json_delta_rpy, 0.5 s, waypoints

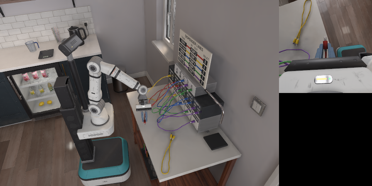R 428 -243 935, -3 -52 -86, -100 6 0, 15. Base. Camera 334 -1244 1997, 6 78 -63, 99 -12 -6

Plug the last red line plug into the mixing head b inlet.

{"arm": {"position": {"x": 28.3, "y": 72.6, "z": 53.0}, "rotation": {"roll": 0.8, "pitch": -0.2, "yaw": 33.0}, "grip": 0.00}, "base": {"forward": -0.1, "left": 0.0, "turn_left": 0.0}}
